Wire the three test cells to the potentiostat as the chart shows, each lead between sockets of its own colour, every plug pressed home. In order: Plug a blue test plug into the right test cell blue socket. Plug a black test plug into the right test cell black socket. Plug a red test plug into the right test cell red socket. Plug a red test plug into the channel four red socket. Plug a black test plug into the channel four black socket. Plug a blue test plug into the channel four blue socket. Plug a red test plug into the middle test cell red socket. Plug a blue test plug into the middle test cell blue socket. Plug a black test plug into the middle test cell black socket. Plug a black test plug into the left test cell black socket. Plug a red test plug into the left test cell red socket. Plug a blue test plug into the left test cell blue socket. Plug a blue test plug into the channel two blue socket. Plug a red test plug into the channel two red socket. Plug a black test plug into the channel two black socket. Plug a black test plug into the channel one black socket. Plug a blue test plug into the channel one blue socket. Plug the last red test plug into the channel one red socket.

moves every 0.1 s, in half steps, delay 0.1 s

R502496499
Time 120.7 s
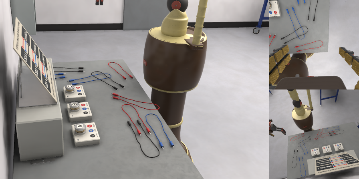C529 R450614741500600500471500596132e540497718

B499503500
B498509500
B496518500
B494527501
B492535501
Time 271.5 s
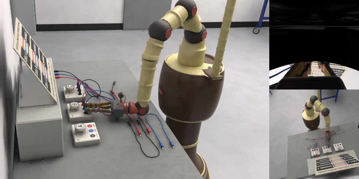C529 R457715587400502492509505401011e540611609

hold
hold
R505494505
R503492505
hold
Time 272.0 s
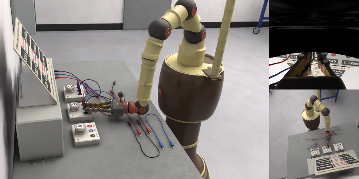C529 R457715587400504491509505401011e541610609

R503492505500500500500
hold
hold
R501496502500500500500
hold
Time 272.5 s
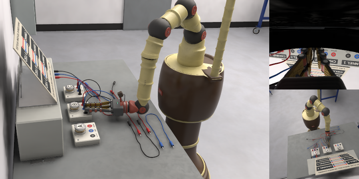C529 R457715587401505491510505401011e541609609

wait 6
R501496502500500500511
hold
hold
hold
hold
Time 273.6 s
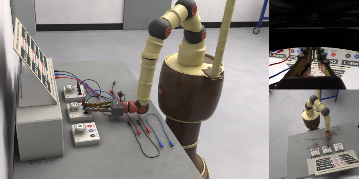C529 R457715587401505491510505401013e541609609

hold
hold
hold
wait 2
R511492505500500500507
R521486506499500502500
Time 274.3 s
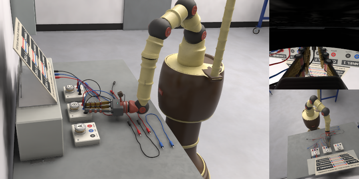C529 R457715587401505491510505401023e541609609

R529480506499498502500
R531478506496500499500
R533476507481508493500
R532472505462516486500
R531470506446526479500
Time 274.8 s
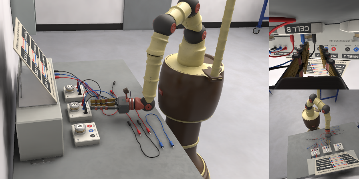C529 R465710588401507493507495400030e546604608

R527466507432536475500
R525462507424544475500
R521460506421548479500
R519460505420552480500
R515458506422556483500
